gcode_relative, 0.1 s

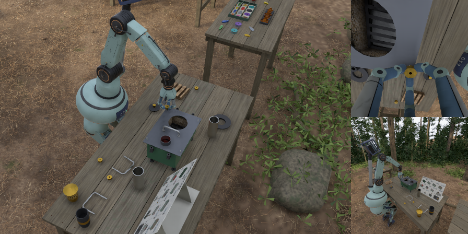R 365 -31 202, -1 0 -100, -95 31 1, 21, tips 0 -17 146, 17 10 146, -16 10 146. Base. Camera 955 -1329 1575, -27 65 -71, 90 42 5

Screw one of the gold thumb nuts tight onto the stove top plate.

G91 G1 X0.1 Y0.0 Z-0.9 A0.0 B0.0 C0.0 S6.5
